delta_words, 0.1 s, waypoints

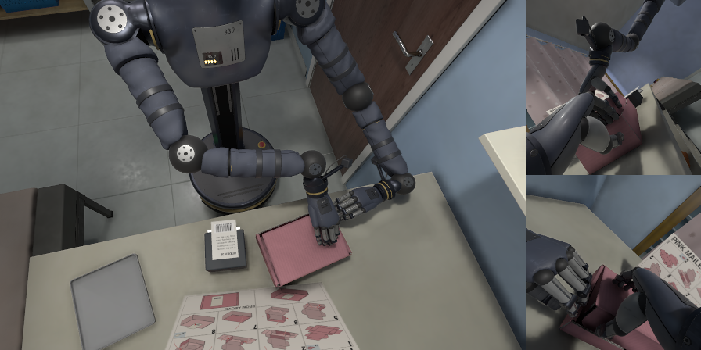R 213 817 186, 6 99 -13, 38 -14 -92, 85, tips 15 -3 124, 21 97 125, 4 98 125, -12 97 121, -27 96 107. L 266 849 246, -68 67 -29, 63 74 24, 25, tips 15 -27 124, 21 -67 126, 4 -67 126, -12 -67 121, -27 -69 109. Base. Camera 1739, 3 92 39, 100 -4 0

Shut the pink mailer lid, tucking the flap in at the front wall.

R down 6 away 2 tipaway 1 close 12t500505502i501501500m501499501r500502500l500503498 L left 1 down 15 away 2 tipaway 2 tipright 2 close 14t500500500i500512496m501511496r500499500l500499500 B500500500
